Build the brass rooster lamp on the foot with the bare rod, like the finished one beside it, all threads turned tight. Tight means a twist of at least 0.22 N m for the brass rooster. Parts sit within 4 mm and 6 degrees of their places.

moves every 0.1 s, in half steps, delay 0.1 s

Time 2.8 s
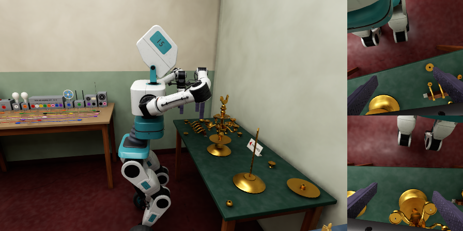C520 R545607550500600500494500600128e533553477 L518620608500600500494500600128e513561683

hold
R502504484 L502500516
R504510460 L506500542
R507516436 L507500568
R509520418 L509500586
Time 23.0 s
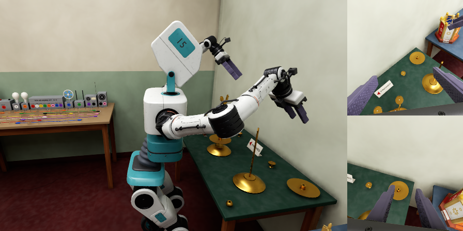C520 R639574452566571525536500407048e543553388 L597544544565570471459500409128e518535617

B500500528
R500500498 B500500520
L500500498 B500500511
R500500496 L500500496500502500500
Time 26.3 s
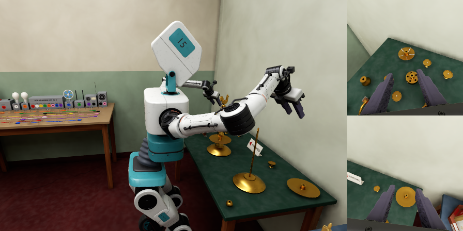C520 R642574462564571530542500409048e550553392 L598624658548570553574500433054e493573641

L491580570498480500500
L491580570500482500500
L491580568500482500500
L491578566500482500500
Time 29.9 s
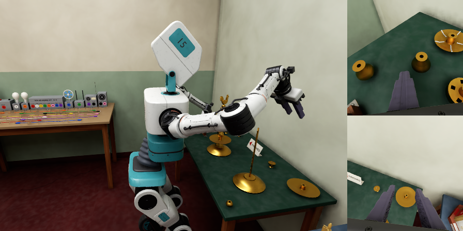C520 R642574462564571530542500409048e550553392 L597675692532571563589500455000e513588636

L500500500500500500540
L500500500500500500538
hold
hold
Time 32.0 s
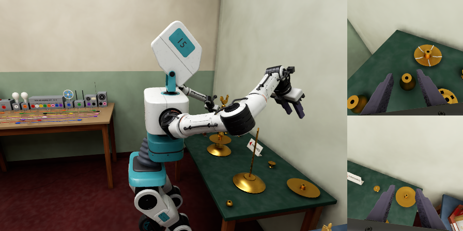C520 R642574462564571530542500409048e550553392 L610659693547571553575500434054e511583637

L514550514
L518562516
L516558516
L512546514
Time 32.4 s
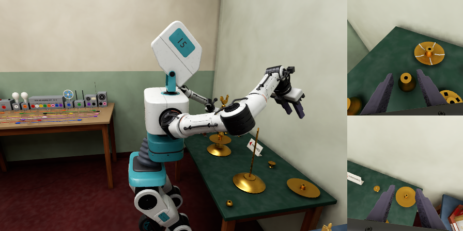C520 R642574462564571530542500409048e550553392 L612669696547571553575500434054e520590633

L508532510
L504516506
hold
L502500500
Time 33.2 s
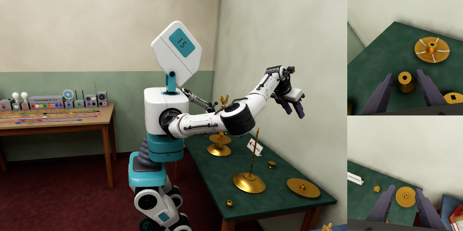C520 R642574462564571530542500409048e550553392 L614675698547571553575500434049e523594631

L500500500500500500462
hold
hold
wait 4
L500482500
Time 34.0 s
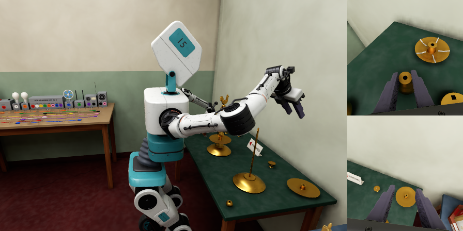C520 R642574462564571530542500409048e550553392 L614675698547571553575500434028e523594631

L500460496
L504432482500504500500
L506414466500510500500
Re500500500 L508406452500516500500e454444524
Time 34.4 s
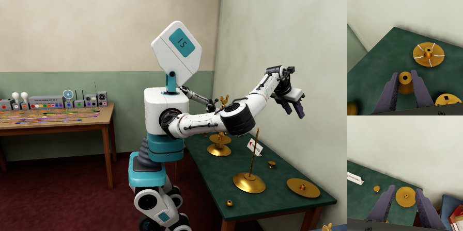C520 R642574462564571530542500409048e550553392 L615663694548571551573500431028e517586635

L510406440500518500500
L513410432500520500500
L513412426500522500500
L513414422500522500500
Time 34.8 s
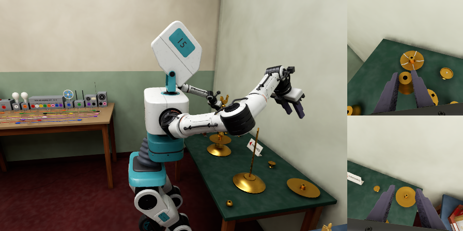C520 R642574462564571530542500409048e550553392 L617643680555571544562501421028e508577638

L513414420500524500500
L513418416498524500500
L511420414498524498500e482476502
L511424410500524498500
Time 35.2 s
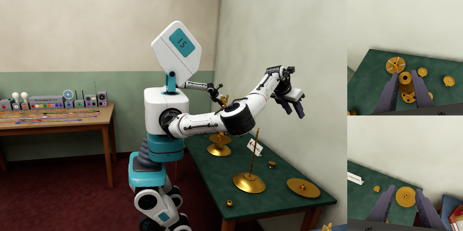C520 R642574462564571530542500409048e550553392 L619625662562571534548500412028e502573639

L511426410500524500500
L511428408500526500500
L509430406500526500500
L507434402500526500500
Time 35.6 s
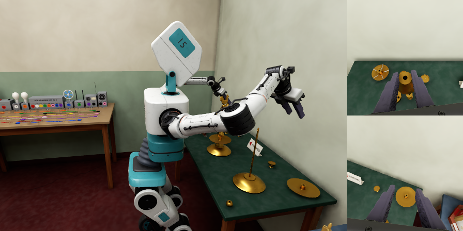C520 R642574462564571530542500409048e550554392 L621610643567571522530500405027e501569639

L507438400498526500500
L505442398498526500500e512470490
L503446398500524500500
L503452394500524500500
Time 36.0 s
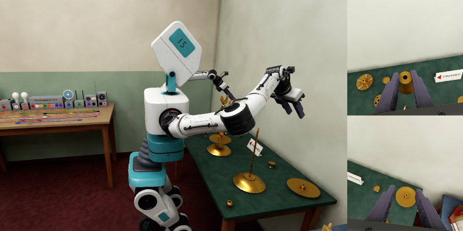C520 R642573462564571530542500409048e550553392 L622597620570571508512500401027e504563637

L501458390500526500500
L501462390500526498500
L499466390500526498500e524474482
L497472388498524500500e526472480
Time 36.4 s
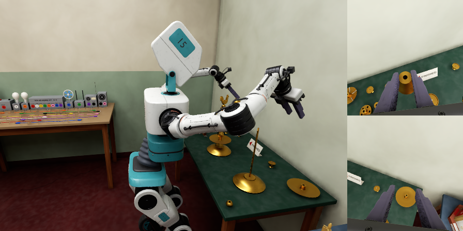C520 R642574462564571530542500409048e550553392 L622589596571571495492501400027e509558633

L497476386498524500500e530474478
L497480384500524500500e534476474
L495484384500524500500e536478472
L493486384500524500500e536478470
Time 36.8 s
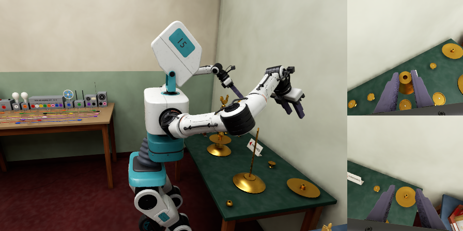C520 R642574462564571530542500409048e550553392 L621585571568571483475500403027e517553628

L493488386498524500500e538480466
L495492386500522500500e542482462
L495494384500522498500e542482460
L493496384498522498500e540482456
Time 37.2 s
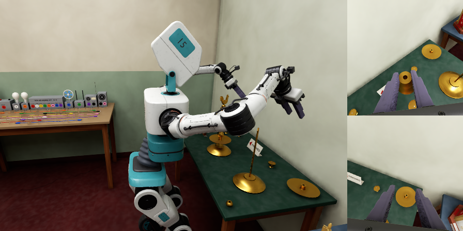C520 R642573462564571530542500409048e550553392 L620583546564571471459500409027e526548619

L491496386498522500500e542484452
L491498386500522500500e544488448
L491500386500520500500e544490444
L491502386498520498500e540492442
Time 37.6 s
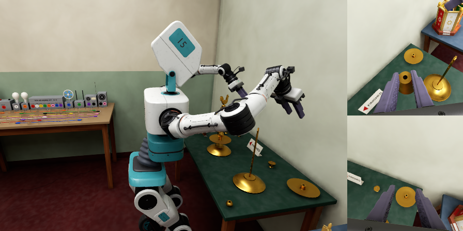C520 R642574462564571530542500409048e550553392 L618583521558571461445500417027e536545608

L491502392498520498500e538494440
L493502410500518500500e532498448
L495502432500514500500e524500458
L496500464
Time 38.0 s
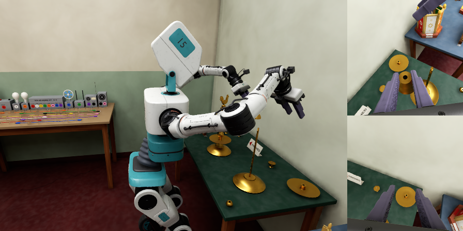C520 R642574462564571530542500409048e550553392 L617584501553571454434500425027e543544596

hold
hold
hold
L496500480
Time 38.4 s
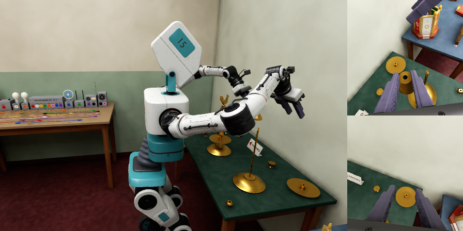C520 R642574462564571530542500409048e550553392 L616584499553571453434500425027e543544595

L490502460
L488502448
L488500446
L486500448
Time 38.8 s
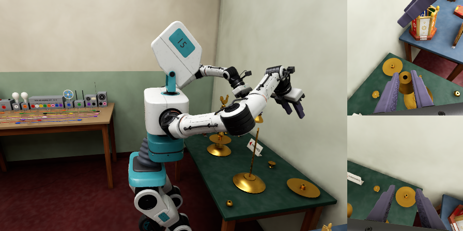C520 R642574462564571530542500409048e550553392 L614585489553571454434500425027e546543588

L486502452e504486464
L492506464e502490474
L494512478e502498484
L498516490e502504494
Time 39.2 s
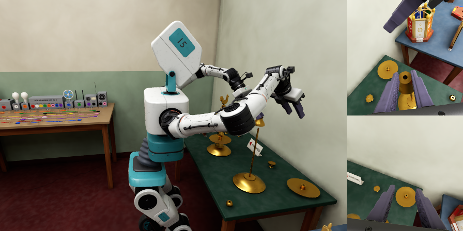C520 R642574462564571530542500409048e550553392 L612586481553571454434500425027e547541581

L498514498
L498514500
L500516502
L502524500
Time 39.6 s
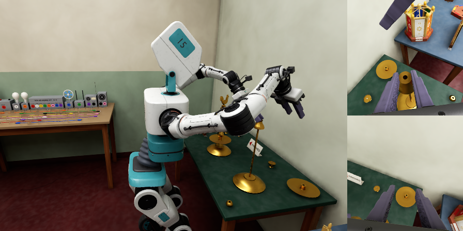C520 R642574462564571530542500409048e550554392 L612590481553571453434500425027e547542581

L500534500
L498556500
L500576502e512520502
L500594502e514524500
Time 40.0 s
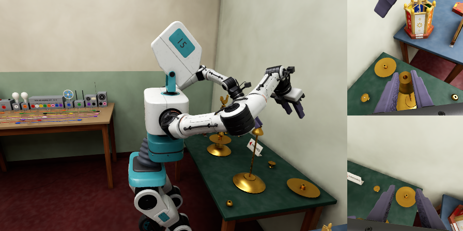C520 R642573462564571530542500409048e550553392 L612602481553571453434500425027e549546582

L500600502e518532496
L500604500e522540492
L500604500e522546492
L500604502e524556492
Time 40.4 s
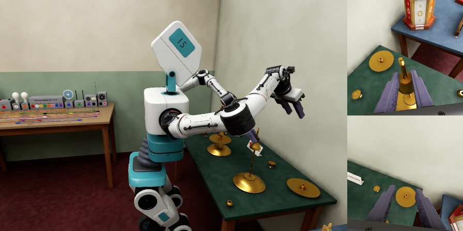C520 R642574462564571530542500409048e550554392 L612624481553571453434500425027e554554580

L500602502e522558492
L500602500
L500602500
L500598502
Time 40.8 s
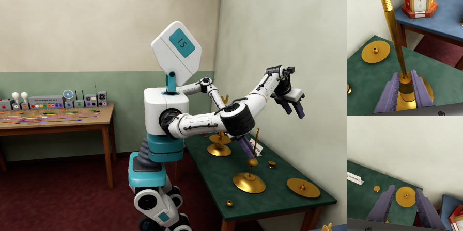C520 R642574462564571530542500409048e550554392 L612647481553571453434500425027e558569578

L500592502
L500572500
L500548500500500500527
L500522500
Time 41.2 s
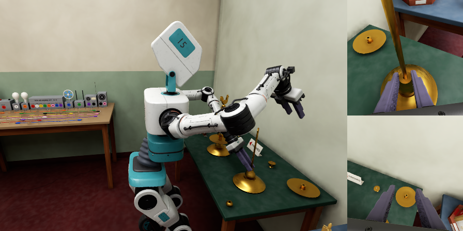C520 R642574462564571530542500409048e550554392 L612663481553571453434500425027e560581577

L500506502
hold
hold
hold
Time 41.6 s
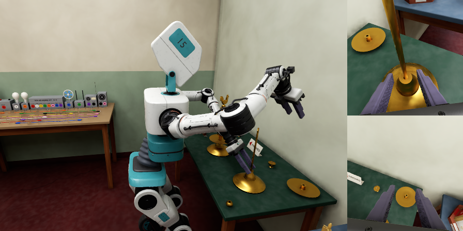C520 R642574462564571530542500409048e550554392 L612664481553571453434500425054e560582577

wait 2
R512528502500502500500 L490474516500498500500
R524558506500504500500 L482446532500496500520
R532582510500506500500 L484424546500490500500
R536594510500508498500e518522506 L488412556502486502500
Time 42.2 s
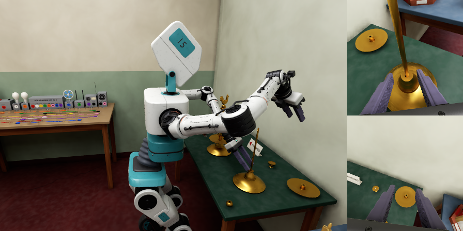C520 R646582463565571529540500408048e553557392 L610656486554571454436500424054e558574584

R540600510500510498500e520520510 L495406562502484502500
R540598510500508498500e526524514 L499406564502482502500
R540598510500508500500e528526518 L503408566502480502500
R538600508500510500500e530528522 L507408566502480502500
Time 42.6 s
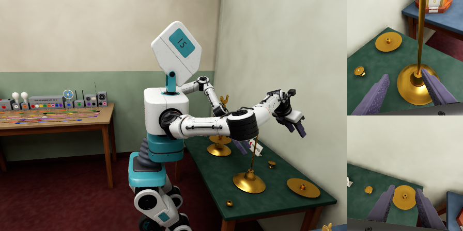C520 R654603465567570524534500406048e558562396 L609636499559572462446500416074e551558594

R538600508500510500500e532530526 L509410568500478502500
R540600510500510500500e534530530 L509410570500478502500
R540600508500512500500 L509412572502478502500
R538600508500514500500 L509414574502476504500
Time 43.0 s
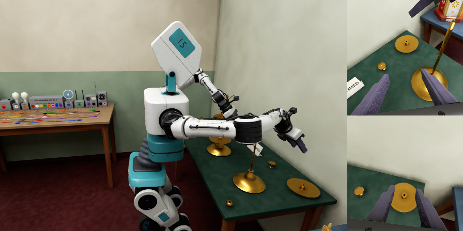C520 R663625467568571519527500404048e566569403 L611616514563572472460500408074e541547602

R538600506500516500500 L509416576502474502500
R540598508500518498500 L509416578502474502500
R540596506500518498500 L509418580500472502500
R536594506500518500500 L509422584500472502500
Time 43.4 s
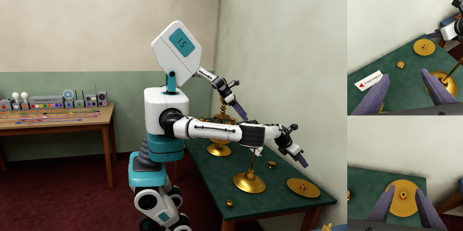C520 R671647469570571511515500401048e573579413 L612597531566574485478500402074e532540608

R526580504500514500500e520544548 L507426588502472502500
R516558502500508498500e512530534 L503428590502470502500e462476512
R508530498500504498500 L501432594500468502500e462478512
L499438598500468500500e466484514
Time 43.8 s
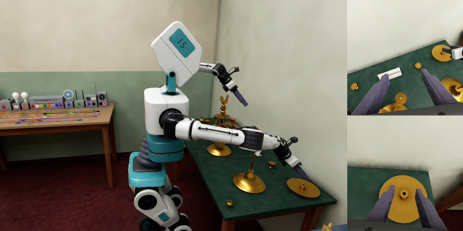C520 R676663470571571505507500400048e576587421 L614581550567575500500500400074e524536612

L493450606502466500500e468490516
R500498502 L489460610502464500500e470494518
L483476612500462500500e470500522
L477492616500462500500e468504526
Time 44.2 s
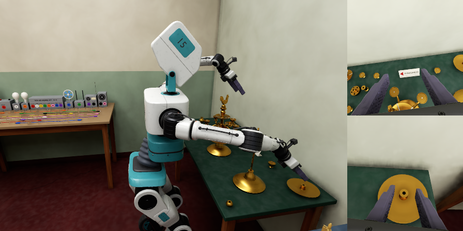C520 R676663470571570505506500400048e576587421 L612571573564575517526500403074e517535616

L471512614502462500500e468512528
L467528608502462500500e470518530
L465544602502462500500e472524532
L461554596502464500500e472528534
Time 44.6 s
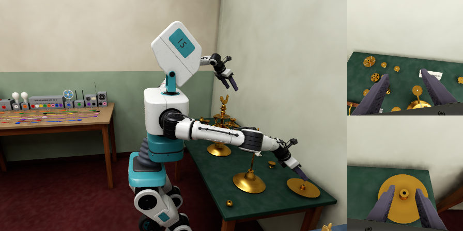C520 R676663470571570505506500400048e576587421 L605575598557575534552500414074e510539623

L459564588502468500500e474532534
L457570582502468498500e476536534
L457576576502470498500e478538530
L457580572502472500500
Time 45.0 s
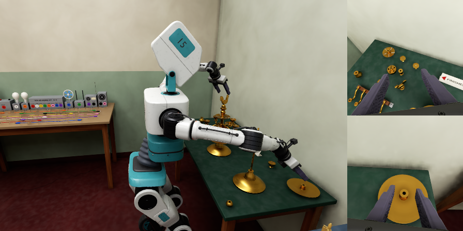C520 R676663470571570505506500400048e576587421 L596589617548574548571499430074e504547630

L457584568502472500500
L457586564502474500500e484558530
L458588560502474500500e486562528
L458588558502476500500e484562524
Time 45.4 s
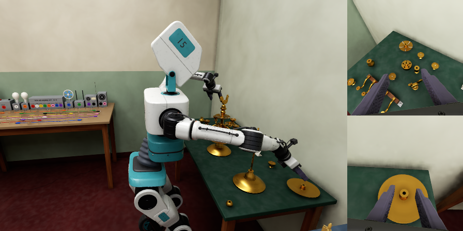C520 R676663470571570505506500400048e576587421 L587607631538573557584500445074e500559637

L456588554502476500500
L456590552502476500500
L458592550502476500500e484550514
L458594548502478498500e482550512
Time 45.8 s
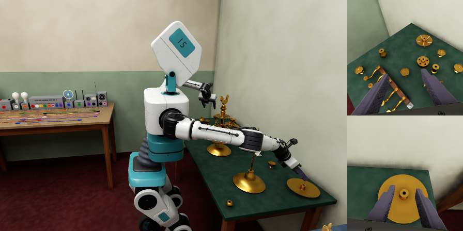C520 R676663470571570505506500400048e576587421 L577627643527572564592500462074e496571640

L458594548502478498500e486544508
L462588544502480500500e492540506
L468570534502484500500
L476550522500490500500
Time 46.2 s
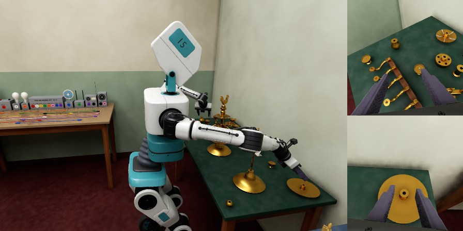C520 R676663470571570505506500400048e576586421 L569647653516571569597500477074e494579641

L488526510500494500500
hold
hold
hold
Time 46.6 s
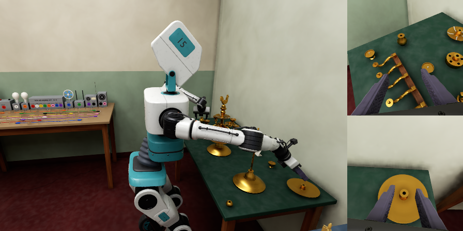C520 R676663470571571505506500400048e576586421 L566652655514571570598500481074e494580641

hold
R510526500
R520550500
R522564500
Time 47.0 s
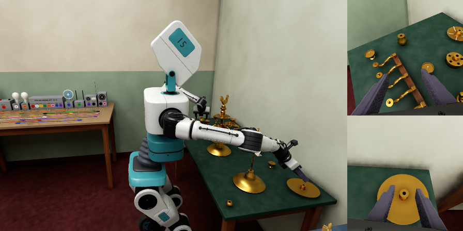C520 R678669470571571505506500400048e577590424 L566652655514571569598500480074e494580641

R522560500
R518548500
R512532500
R506516500
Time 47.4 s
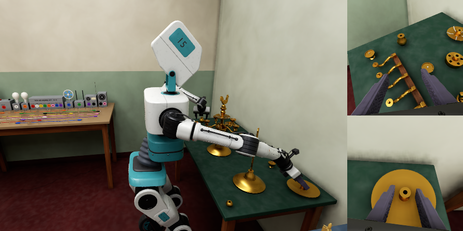C520 R682679470571571504506500400048e578598432 L567652655514571569598500480074e494580641

hold
hold
R500500500500500500460
R500500498500500500460
R500500500500500500460
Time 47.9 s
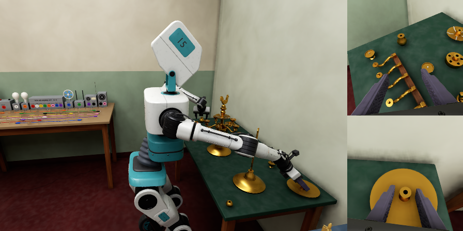C520 R683680470571571505507500400040e577598432 L567652655514571569598500480074e494580641

R500500500500500500460
hold
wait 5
R500482500
R500460502
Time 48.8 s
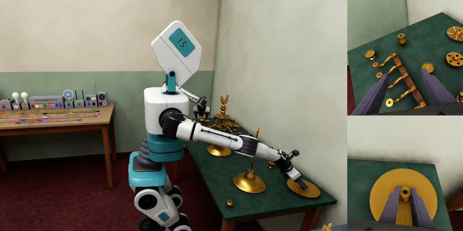C520 R682680470571571505507500400023e578598432 L567652655514571569598500480074e494580641

R506428504500502500500
R504408510
R504394516
R502392524500502498500e504440496
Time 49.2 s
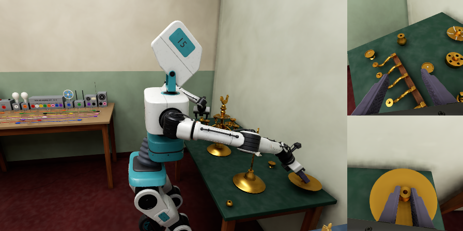C520 R683664471570571504506500400023e578588428 L567652655514571569598500480074e494580641

R494394530500504498500e502440502
R482396536500506500500e500444504
R468400538502506500500e498442502
R458406540500506500500
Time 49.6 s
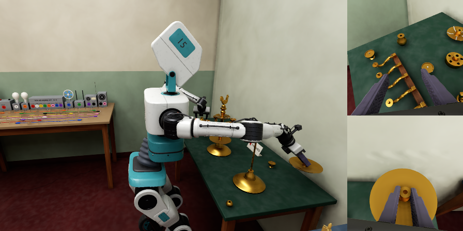C520 R680642478570571501502500400023e578575428 L567651655514571569598500480074e494580641

R446414540500508500500
R438418541500508498500
R432422539500508498500
R426428539500508500500
